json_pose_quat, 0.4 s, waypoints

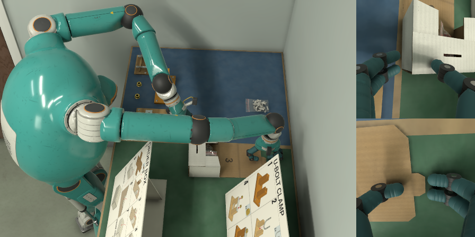R 595 -432 4, -3 3 -100, 86 -52 -4, 31, tips 0 -25 130, 12 24 131, -12 23 131. L 396 -234 78, 25 -51 -82, -50 -80 34, 45, tips 0 32 146, 12 -30 147, -12 -31 147. Base. Camera -184 -1197 1557, 30 55 -78, 88 -48 0
{"right": {"position": [0.595, -0.432, 0.004], "rotation": [0.018, -0.871, -0.492, 0.005], "gripper": 0.031, "thumb": [0.000, -0.025, 0.130], "index": [0.012, 0.024, 0.131], "middle": [-0.012, 0.023, 0.131]}, "left": {"position": [0.396, -0.234, 0.078], "rotation": [0.226, 0.929, -0.223, 0.191], "gripper": 0.045, "thumb": [0.000, 0.032, 0.146], "index": [0.012, -0.030, 0.147], "middle": [-0.012, -0.031, 0.147]}, "base": [0.000, 0.000, 0.000]}

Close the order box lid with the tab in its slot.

{"right": {"position": [0.595, -0.432, 0.000], "thumb": [0.000, -0.025, 0.129], "index": [0.012, 0.023, 0.131], "middle": [-0.012, 0.023, 0.130]}, "left": {"position": [0.396, -0.232, 0.068], "rotation": [0.212, 0.932, -0.225, 0.190], "gripper": 0.030, "thumb": [0.000, 0.025, 0.145]}}
